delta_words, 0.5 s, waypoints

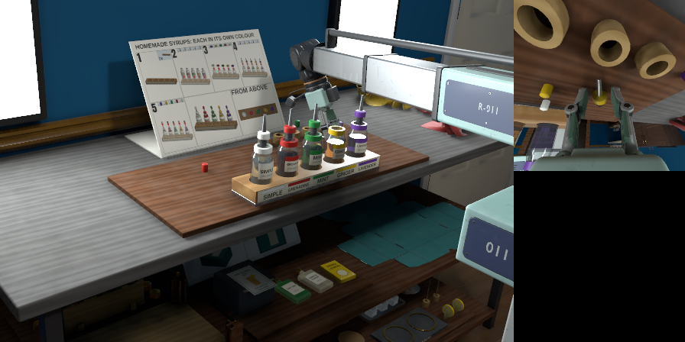R 235 555 1578, 38 90 -20, 47 0 88, 39. Base. Camera 588, 2 39 92, 100 -5 0

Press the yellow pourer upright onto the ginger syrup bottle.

R right 0 close 39
